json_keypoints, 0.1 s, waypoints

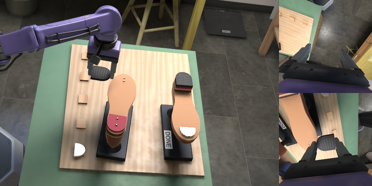R 522 -265 198, 0 1 -100, -97 25 0, 59. L 557 188 354, 0 0 -100, 0 100 0, 94. Base. Camera 324 -1273 1250, 21 64 -74, 98 -16 14
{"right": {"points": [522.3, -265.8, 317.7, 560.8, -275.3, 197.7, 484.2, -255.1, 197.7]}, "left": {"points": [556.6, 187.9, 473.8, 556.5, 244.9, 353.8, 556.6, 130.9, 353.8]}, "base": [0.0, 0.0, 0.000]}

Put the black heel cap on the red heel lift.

{"right": {"points": [531.0, -327.5, 331.4, 554.7, -350.8, 211.4, 507.3, -304.4, 211.4]}, "left": {"points": [555.9, 187.4, 474.0, 555.9, 244.5, 354.1, 555.9, 130.5, 354.0]}, "base": [-0.3, 0.0, 0.000]}
